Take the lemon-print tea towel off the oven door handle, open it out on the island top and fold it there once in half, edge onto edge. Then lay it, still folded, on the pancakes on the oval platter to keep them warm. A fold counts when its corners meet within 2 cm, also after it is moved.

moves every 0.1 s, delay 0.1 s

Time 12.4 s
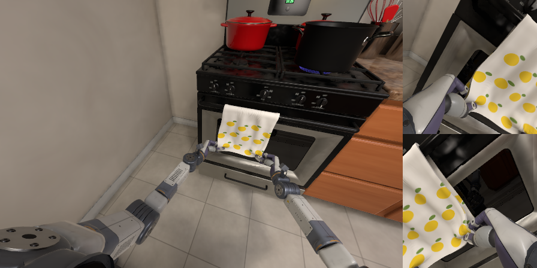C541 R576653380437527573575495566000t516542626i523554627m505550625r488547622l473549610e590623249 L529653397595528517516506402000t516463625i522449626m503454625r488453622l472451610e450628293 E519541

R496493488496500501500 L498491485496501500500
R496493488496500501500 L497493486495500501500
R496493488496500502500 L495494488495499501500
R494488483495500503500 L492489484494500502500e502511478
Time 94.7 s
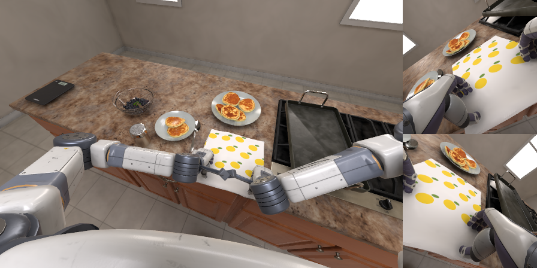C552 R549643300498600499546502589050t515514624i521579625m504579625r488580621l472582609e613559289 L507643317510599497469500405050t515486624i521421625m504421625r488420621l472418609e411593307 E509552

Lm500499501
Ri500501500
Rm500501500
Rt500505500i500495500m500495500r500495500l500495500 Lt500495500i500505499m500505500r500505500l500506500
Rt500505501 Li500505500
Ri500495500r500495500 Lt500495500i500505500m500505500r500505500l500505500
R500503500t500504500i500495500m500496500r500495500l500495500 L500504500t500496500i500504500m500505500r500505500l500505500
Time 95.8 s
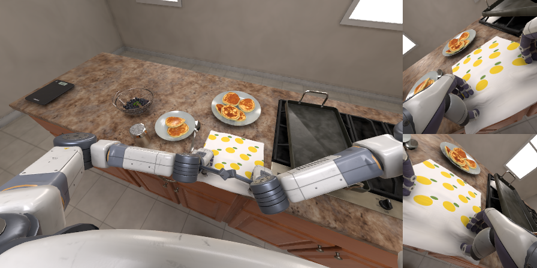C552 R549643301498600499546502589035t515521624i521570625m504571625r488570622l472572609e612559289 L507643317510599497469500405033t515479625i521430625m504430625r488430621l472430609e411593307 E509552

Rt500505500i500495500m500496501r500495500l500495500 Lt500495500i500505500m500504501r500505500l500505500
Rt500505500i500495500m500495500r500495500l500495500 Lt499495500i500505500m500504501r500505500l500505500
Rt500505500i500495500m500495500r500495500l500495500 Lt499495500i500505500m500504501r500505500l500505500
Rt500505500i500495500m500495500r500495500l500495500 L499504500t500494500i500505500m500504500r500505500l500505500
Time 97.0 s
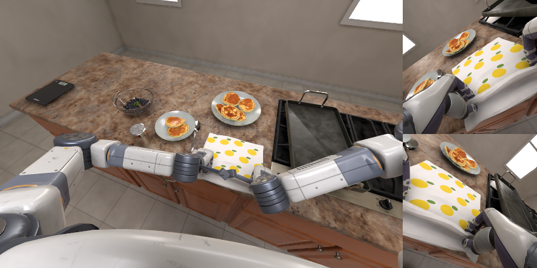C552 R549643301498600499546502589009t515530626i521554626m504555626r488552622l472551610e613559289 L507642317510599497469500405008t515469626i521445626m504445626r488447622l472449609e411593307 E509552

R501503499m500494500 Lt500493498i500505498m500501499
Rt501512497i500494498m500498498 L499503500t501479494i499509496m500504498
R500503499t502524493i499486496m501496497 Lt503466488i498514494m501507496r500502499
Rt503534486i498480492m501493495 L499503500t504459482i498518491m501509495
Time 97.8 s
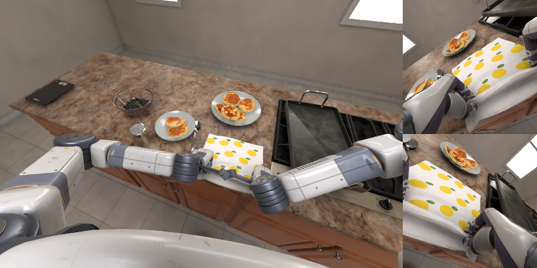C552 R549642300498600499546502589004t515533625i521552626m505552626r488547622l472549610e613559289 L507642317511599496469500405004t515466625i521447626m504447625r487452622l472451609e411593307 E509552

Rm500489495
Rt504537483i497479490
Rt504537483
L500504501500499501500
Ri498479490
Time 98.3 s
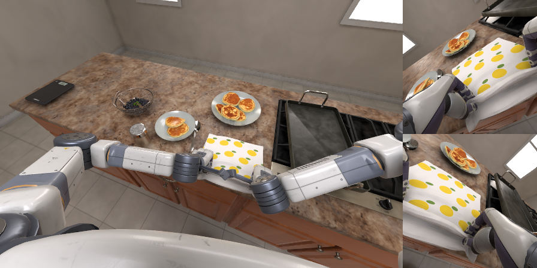C552 R549642301498600499546502589003t515533625i521551626m504552626r488547622l472549610e613559289 L507642317511599496469500405004t515466625i521447626m504447625r487452622l472451609e411593307 E509552

hold
L499503501
hold
L499504501
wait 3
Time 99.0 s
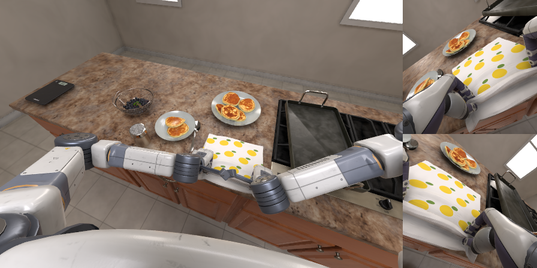C552 R549642300498600499546502589003t515533625i521551626m504552626r488547622l472549610e613559289 L507643317510599497469500405004t515466625i521447626m504447625r487452622l472451609e411594307 E509552

L499503501
hold
hold
L499504501
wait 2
R502496502 L500496502
R502488504500500500500 L500488504
R503479507501500500500 L501479506t504463483
R503472508 L501471507
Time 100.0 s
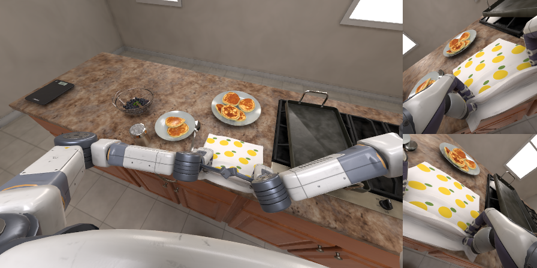C552 R549640301498600499546502589003t515533625i521551626m505552626r488547622l472549610e613557288 L507640317510599497469500405004t515466625i521447626m504447625r487452622l472451609e412593307 E509552

R504467512502500500500 L502466510e503483512
R505464516502499499500 L504464514501500500500e504480514
R507461522502499499500 L507461522502500499500e506478514
R509457529502499499500 L509457529502500499500
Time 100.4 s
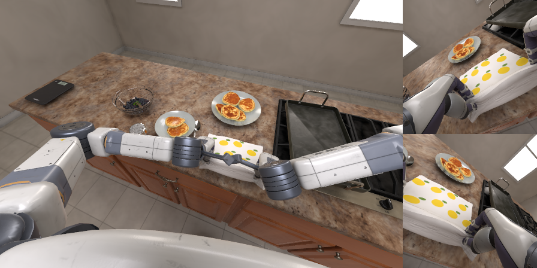C552 R551627306498600501546500589003t515533625i521551626m504552626r488547622l472549610e617547285 L508626321510599497470500405004t515466625i521447626m504447625r487452622l472451609e413586312 E509552

R510456532503499499500 L509455532502500499500
R510456532503499500500m500489494 L510455531503500500500
R510456531503499500500 L510456531503500500500
R510456532503499499500 L510456532503500499500e511475511
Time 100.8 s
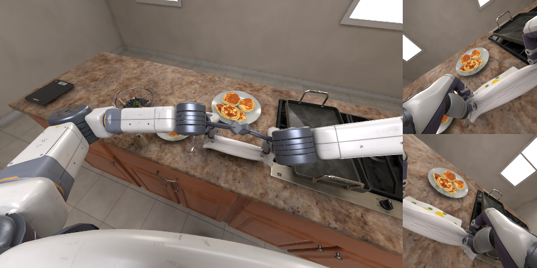C552 R555608319499600505545496589003t515534625i522551626m504552626r488547622l472549610e621535278 L512608334511599501470504405004t515465625i521447626m504447625r487452622l472451609e417576318 E509552

R511457535503499499500 L510458535503500499500e510474510
R510461538503498499500 L509461537503500499500e511476509
R510468542504495500500 L509467538504499499500e510483507
R510475546506492501500 L508474539505498498500e509487505
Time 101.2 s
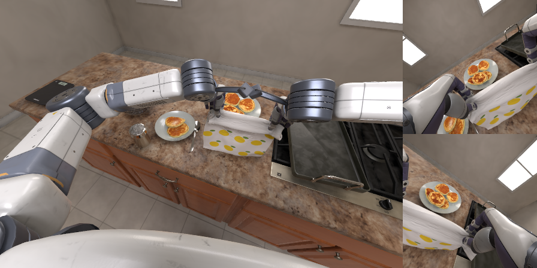C552 R559590334500600509543492590003t515534625i522552626m502551626r488547622l472549610e623527273 L516590349512599504469508405004t515465625i521446626m504447625r487453622l472451609e422566322 E509552

R512479550507491501500 L508479541506498498500e509489504
R511482551507490501500 L507483541506498498500e511490504
R510485552507490501500 L507485542506498498500
R510488553508492501500e494503509 L507488544507498498500
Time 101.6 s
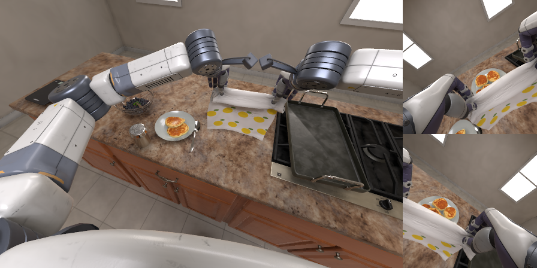C552 R563581352498599515533486593002t516534625i522552626m502551626r488547622l472549610e623527272 L519581364514598511472515405004t515465625i521446626m504446625r487453622l472451609e426561324 E509552

R510494552510496499500e491505514 L508493547510500497500
R510498552511499498500e488507518 L509497549514501496500
R509502551512500497500e485509521 L509501550516501495500
R509504551513501496500 L509503550517501495500m501511495
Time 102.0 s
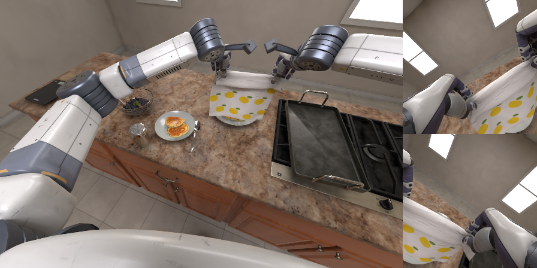C552 R568576377497596528524473593002t516535625i522552626m502551626r488547622l472549610e619528278 L524576386518595525474529408004t515464625i521446627m504446626r487453622l472451609e431559325 E509552

R509505551513502497500 L509505550517502495500
R510505552512502497500 L509505550517502494500
R510506551512501497500 L510505551516502494500e522510500
R509506551513501497500 L510505551516501494500e528507500
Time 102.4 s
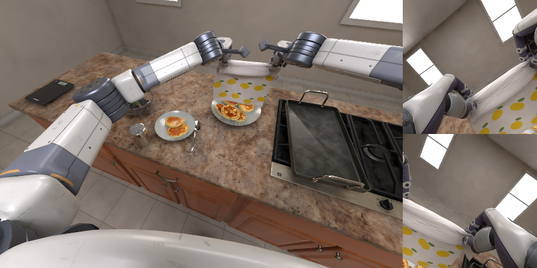C552 R573577400502590544524457587002t516535625i522552626m502551626r488547622l472549610e612533288 L528577408526585546474552418004t516464625i521445627m505445626r487453622l472451609e438564325 E509552

R509505550513502496500 L509504550517501495500
R509505548512502496500 L509504547516501495500
R507505539510501497500 L507504538513501496500
R505505529507501498500 L506505528509501497500
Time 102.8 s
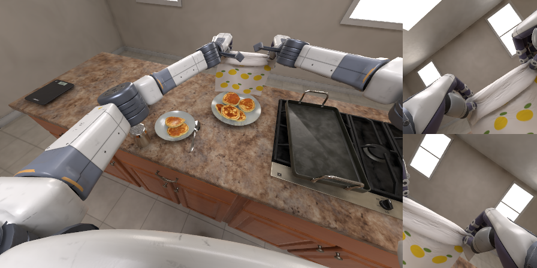C552 R577578421507581559523442578001t517536625i522552626m502551626r488547622l472549610e600542298 L532577431532571563478570432003t516463625i521445627m505445627r487452622l472451609e453567325 E509552

R502503515504500499500 L503504514505501499500
R500501504502500500500
hold
hold
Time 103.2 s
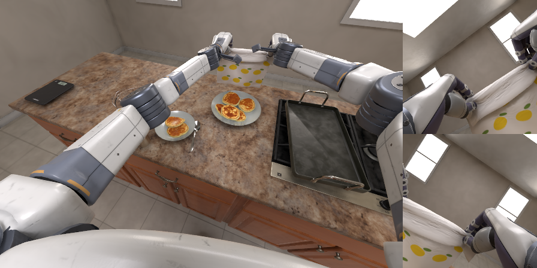C552 R578579429508577564523436574001t517536625i522553626m502551626r488547622l472549610e592546302 L534579438535565568478576439003t516463625i521444627m505445627r487453622l472451609e465566323 E509552

hold
hold
R500502501 L501500500
L501499500
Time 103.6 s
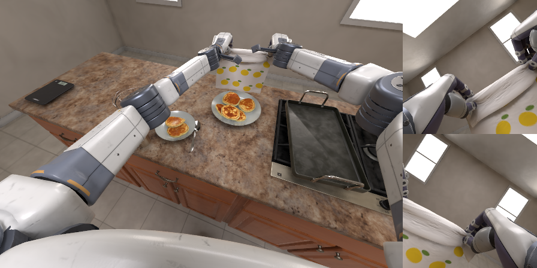C552 R578579429509577564523436574001t517536625i522553626m502551626r488547622l472549610e593547302 L534579438535565568478576439003t516463625i521444627m505445627r487453622l472451609e465567323 E509552

hold
hold
R500500500
hold
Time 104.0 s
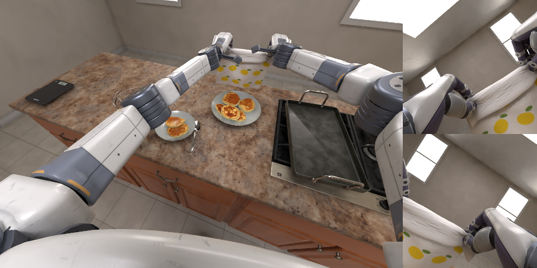C552 R578579430509577564523436574001t516536625i522553626m502551626r488547622l472549610e592547302 L534578438535565568478576439003t516463625i521444627m505445627r487453622l472451609e465566323 E509552

hold
hold
hold
hold
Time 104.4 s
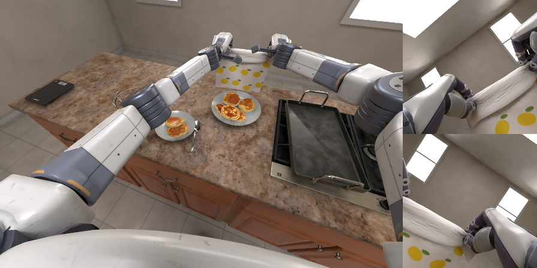C552 R578579430509577564523436574001t516536625i522553626m502551626r488547622l472549610e592547302 L534578438535565568478576439003t516463625i521444627m505445627r487453622l472451609e465566323 E509552

hold
hold
hold
hold
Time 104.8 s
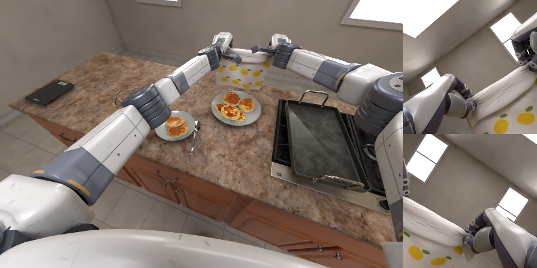C552 R578579430509577564523436574001t516536625i522553626m502551626r488547622l472549610e592547302 L534578438535565568478576439003t516463625i521444627m505445627r487453622l472451609e465566323 E509552

hold
hold
hold
hold
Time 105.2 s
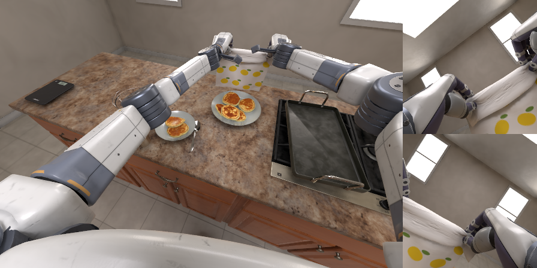C552 R578579430509577564523436574001t516536625i522553626m502551626r488547622l472549610e592547302 L534578438535565568478576439003t516463625i521444627m505445627r487453622l472451609e465566323 E509552

hold
hold
hold
hold
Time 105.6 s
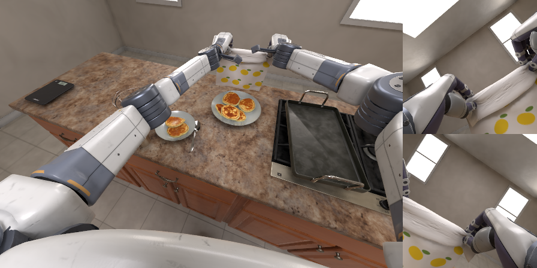C552 R578579430509577564523436574001t516536625i522553626m502551626r488547622l472549610e592547302 L534578438535565568478576439003t516463625i521444627m505445627r487453622l472451609e465566323 E509552

hold
hold
hold
hold
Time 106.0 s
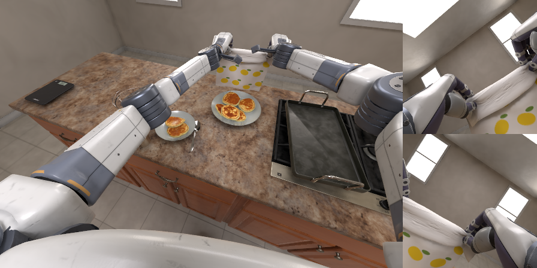C552 R578579430509577564523436574001t516536625i522553626m502551626r488547622l472549610e592547302 L534578438535565568478576439003t516463625i521444627m505445627r487453622l472451609e465566323 E509552

hold
hold
hold
hold
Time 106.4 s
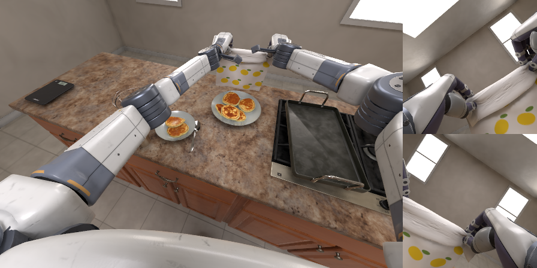C552 R578579430509577564523436574001t516536625i522553626m502551626r488547622l472549610e592547302 L534578438535565568478576439003t516463625i521444627m505445627r487453622l472451609e465566323 E509552

hold
hold
hold
hold
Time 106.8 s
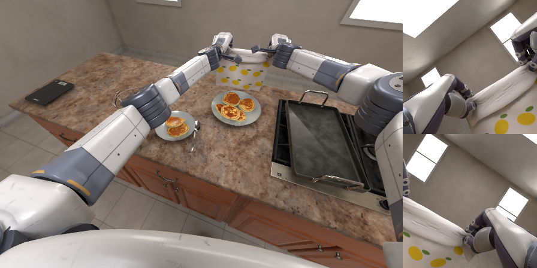C552 R578579430509577564523436574001t516536625i522553626m502551626r488547622l472549610e592547302 L534578438535565568478576439003t516463625i521444627m505445627r487453622l472451609e465566323 E509552

hold
hold
hold
hold
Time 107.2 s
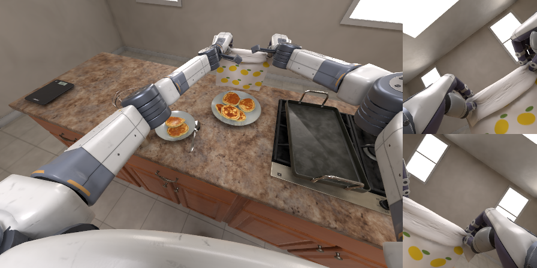C552 R578579430509577564523436574001t516536625i522553626m502551626r488547622l472549610e592547302 L534578438535565568478576439003t516463625i521444627m505445627r487453622l472451609e465566323 E509552

hold
hold
hold
hold
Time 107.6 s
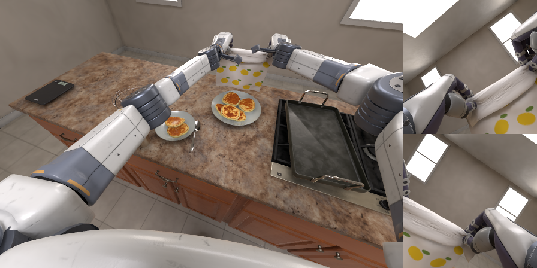C552 R578579430509577564523436574001t516536625i522553626m502551626r488547622l472549610e592547302 L534578438535565568478576439003t516463625i521444627m505445627r487453622l472451609e465566323 E509552

hold
hold
R498500501 L497500501 B500500499
R492500503500499500500 L492500501501499500500 B500500495
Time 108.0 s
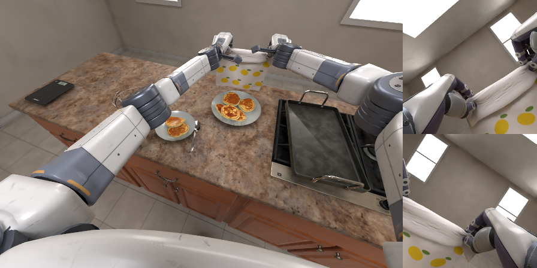C552 R578579430509577564523436574001t516536625i522553626m502551626r488547622l472549610e592547302 L534578438535565568478576439003t516463625i521444627m505445627r487453622l472451609e465566323 E509552

R485500505500498500500 L485500502501498500500 B500500491
R480500507500497500500 L479500503500497499500 B500500487
R475500509500497500500 L474499503500496499500 B500500483
R472500509501496500500 L470500503500496500500 B500500480
